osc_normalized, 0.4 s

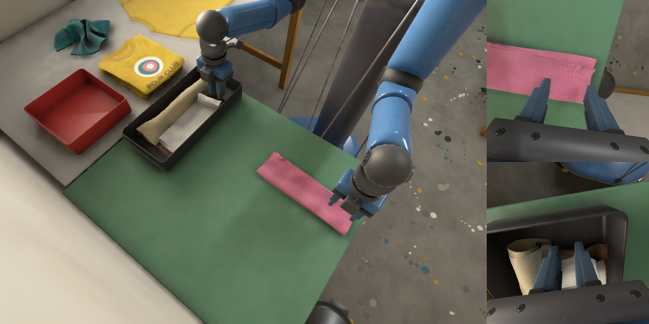R 402 -129 833, 2 1 -100, -40 92 0, 22. L 323 369 854, 0 0 -100, -32 95 0, 50. Base. Camera 652 426 1503, -25 -39 -88, -85 52 1

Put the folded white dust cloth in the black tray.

[0.050, 0.039, 0.072, 0.005, -0.038, 0.000, 0.32, 0.000, 0.000, 0.000, 0.000, 0.000, 0.000, -0.06, 0.000, 0.000, 0.000]
